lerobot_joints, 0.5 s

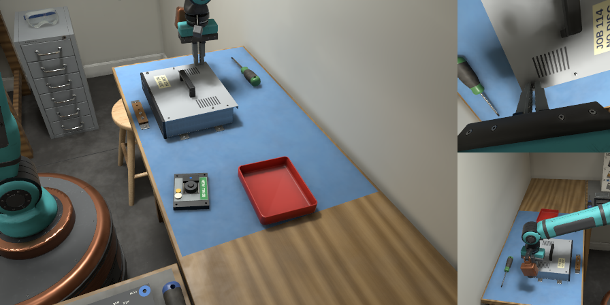R joints 2 3 104 0 73 -77, 679 -22 71, 0 0 -100, -97 25 0, 7. Camera 195 -957 633, 40 62 -67, 85 -52 3
{"j1.pos": 1.9, "j2.pos": 3.0, "j3.pos": 103.7, "j4.pos": -0.1, "j5.pos": 72.9, "j6.pos": -77.5, "grip.pos": 7}

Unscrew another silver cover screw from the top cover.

{"j1.pos": 1.9, "j2.pos": 3.0, "j3.pos": 103.7, "j4.pos": -0.1, "j5.pos": 73.0, "j6.pos": -149.2, "grip.pos": 0}
